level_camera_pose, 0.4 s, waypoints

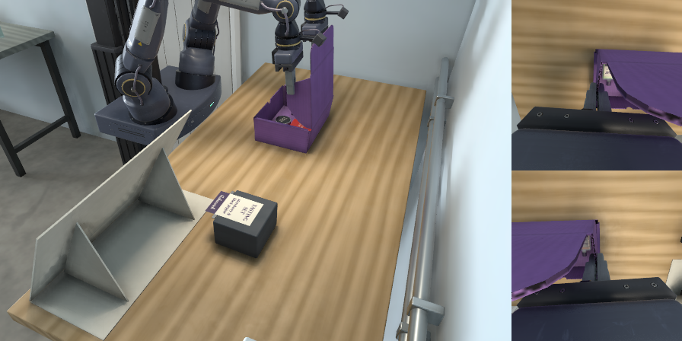R 102 488 983, 11 99 -5, -36 -1 -93, 2. L 201 488 1203, 12 99 -5, -46 1 -89, 2. Base. Camera 1459, 0 62 78, 100 0 0
R525622496511599495464499407002 L550622551512599495454501411002 B500500500

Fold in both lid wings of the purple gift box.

R521627500531594486450503413000 L544627551531594486468497405000
